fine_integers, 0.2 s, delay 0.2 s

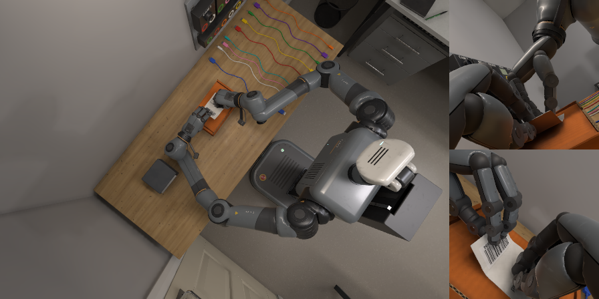R 585 14 911, 16 14 -98, 97 17 18, 0, tips 17 42 123, 24 53 124, 6 51 124, -13 52 121. L 600 78 918, -4 -81 -59, -5 59 -81, 0, tips 17 -42 123, 24 -53 124, 6 -55 124, -13 -53 120. Base. Camera 394 239 2068, 5 -7 -100, -81 -59 0
58464,1389,91087,19790,23747,3248,0,1652,4185,12288,2401,5288,12433,560,5070,12436,-1301,5208,12136,59985,7813,91798,469,-27471,14016,0,1711,-4151,12274,2398,-5266,12448,560,-5457,12359,-1315,-5327,11993,0,0,0

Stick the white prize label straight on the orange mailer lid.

58512,1395,90212,19844,23774,3150,48,2142,7418,10581,2199,3264,11530,560,4082,11933,-1255,5205,12136,60110,7802,91640,497,-27500,13916,0,2047,-5619,11719,2301,-4089,11947,560,-4957,12058,-1320,-5198,11945,-3,1,4
